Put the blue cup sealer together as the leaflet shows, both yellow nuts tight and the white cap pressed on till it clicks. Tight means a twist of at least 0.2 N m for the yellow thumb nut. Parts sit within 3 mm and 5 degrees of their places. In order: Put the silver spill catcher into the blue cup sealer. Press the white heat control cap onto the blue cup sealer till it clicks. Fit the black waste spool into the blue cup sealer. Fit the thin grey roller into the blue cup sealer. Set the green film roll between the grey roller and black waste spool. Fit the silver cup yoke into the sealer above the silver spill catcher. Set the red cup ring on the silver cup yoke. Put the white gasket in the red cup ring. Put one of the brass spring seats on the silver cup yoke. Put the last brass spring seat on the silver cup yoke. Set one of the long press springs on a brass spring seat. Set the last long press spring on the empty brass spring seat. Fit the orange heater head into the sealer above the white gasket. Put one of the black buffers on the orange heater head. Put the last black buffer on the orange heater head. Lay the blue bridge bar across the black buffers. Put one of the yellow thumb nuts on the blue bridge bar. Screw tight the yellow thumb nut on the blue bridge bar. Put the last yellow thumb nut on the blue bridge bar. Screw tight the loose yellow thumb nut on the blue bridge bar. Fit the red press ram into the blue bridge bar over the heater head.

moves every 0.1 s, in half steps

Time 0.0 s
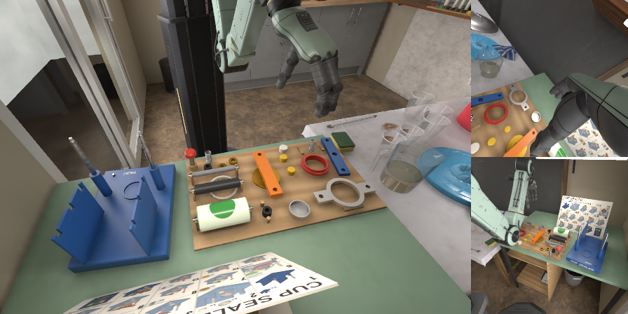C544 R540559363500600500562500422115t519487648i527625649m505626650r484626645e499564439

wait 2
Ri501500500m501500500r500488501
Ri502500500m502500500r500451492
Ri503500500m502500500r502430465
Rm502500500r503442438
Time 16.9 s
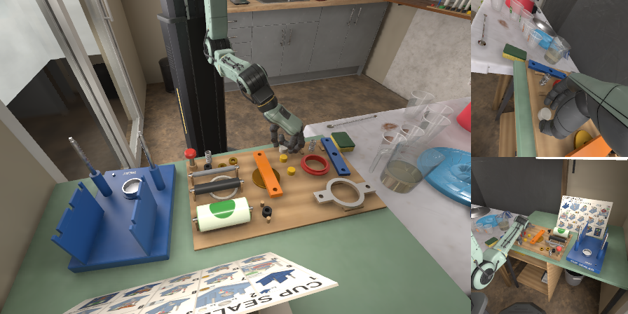C544 R544627397500600500591500459034t520529648i531582650m509582650r487548580e483574485

R498510502t500504500i500495500m500495500
Rt500503500i500495500m500495500
R500500498t499503500i500495500m500495500
Rt499500500i500495500m500495500
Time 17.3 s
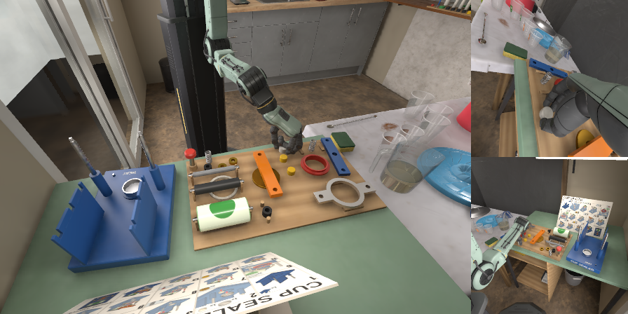C544 R544629398500600500591500459024t520533649i531576650m509576650r487548580e483574485

Rt500503499i499498499m499499499
Rt501511498i499496499m499496498r500501497
Rt502519495i499494498m499494497r500500496
Rt502519495i499492498m500492497
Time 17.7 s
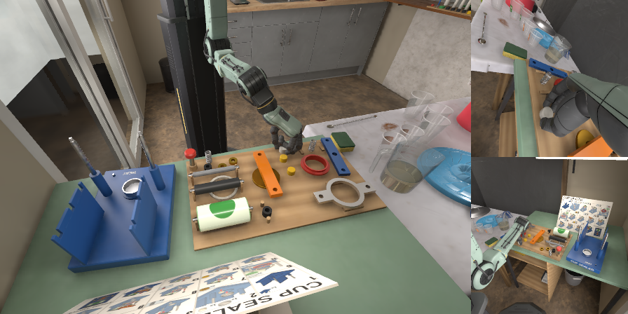C544 R544629397500600500591500459021t520534648i531576650m508575650r487549577e483574485

Rt502519495i499490497m500491497r500500497
Ri498489497r500500497
Rr500500497
Ri498490497r500501497
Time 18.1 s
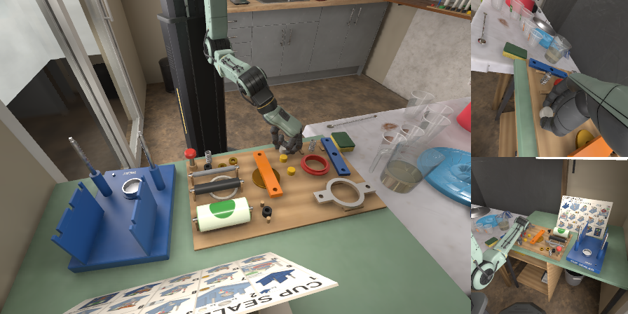C544 R544629397500600500591500459020t520535648i531575650m508574650r487548574e483574485

R500496500r500501497
R500476500
R498450500r500501497
R492426500
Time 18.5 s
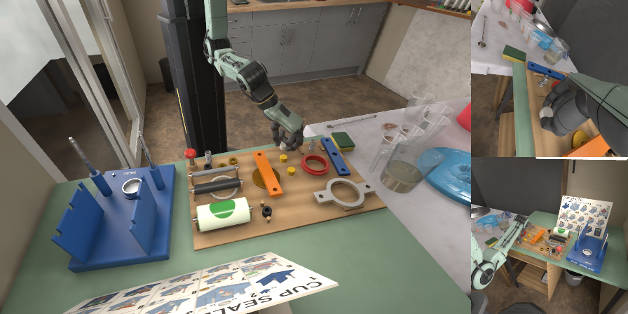C544 R544623397500600500591500459020t520535648i531575650m508574650r487550570e483574485

R482412497500502500500
R464422493500512500500t501518495r500501498
R444442488502522500500
R425456483502528500500
